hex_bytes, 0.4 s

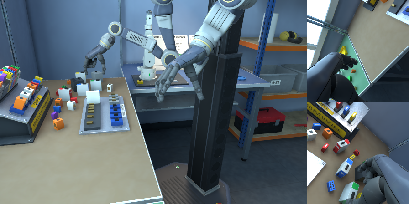R -285 336 1116, 0 100 0, -97 0 -23, 44, tips 15 7 124, 15 87 125, 6 44 74, -10 40 66, -22 39 60. L 82 241 585, 7 92 -38, 98 0 18, 96, tips 15 12 123, 21 -106 124, 4 -106 125, -13 -107 122, -28 -104 102. Base. Camera 1244, 1 40 91, 100 -3 0

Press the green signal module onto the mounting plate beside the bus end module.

6E77E38E681D8048138BC800800800800800800800800800800800800800800800800800800800800800000800800800800800800800800800800800800800800800800800800
